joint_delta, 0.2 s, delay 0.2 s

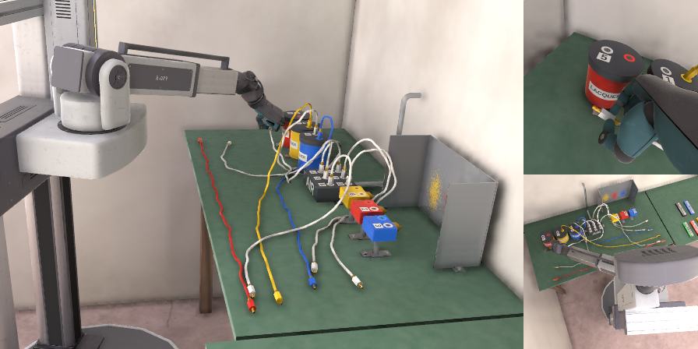R joints -65 78 198 -25 -46 75, 410 703 863, -11 33 -94, 98 18 -6, 0, tips 18 36 104, 19 58 103, 7 33 74, -8 29 68, -17 31 60. Torso joints 696. Base. Camera 611 -1306 1518, -10 92 -38, 99 13 5

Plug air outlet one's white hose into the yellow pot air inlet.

R460542442394513397500t501512493i502489494m500500498r500500496l500500499 B500500500
